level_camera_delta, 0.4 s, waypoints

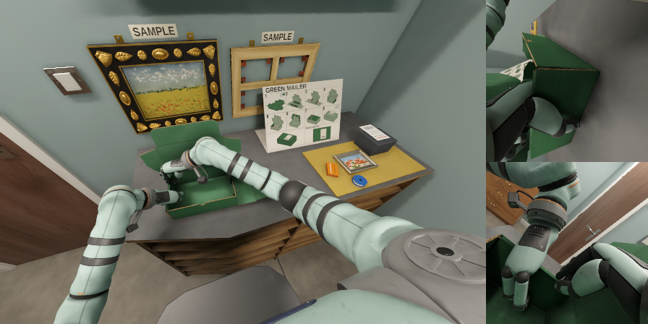R -247 476 338, -34 94 -1, -94 -34 -6, 2, tips 13 30 104, 18 43 106, 3 45 105. L -246 548 313, -16 84 52, -97 -3 -25, 5, tips 12 -30 104, 17 -47 104, 3 -48 104. Base. Head -18 44. Camera 565, 2 74 67, 100 -2 0

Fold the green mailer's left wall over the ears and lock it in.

R501517501499500501498t500506500i500498500m500497500 L499512501504503497495t502487496i500505498m500500500 B500500500
